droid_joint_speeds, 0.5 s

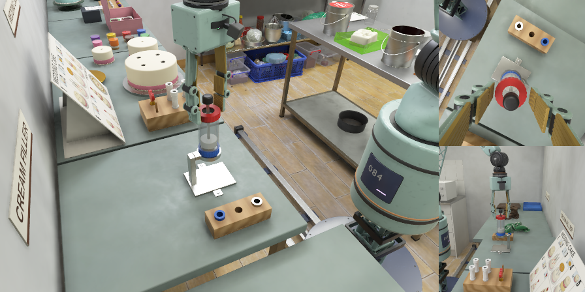R joints 17 22 117 0 41 -129, 631 -183 251, 1 0 -100, 93 37 1, 71. Torso joints 145. Camera 870 420 652, -32 -71 -63, -91 41 1

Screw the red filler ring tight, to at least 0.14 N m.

[0.00, 0.00, 0.00, -0.01, 0.00, -0.47, 0.60, 0.000]
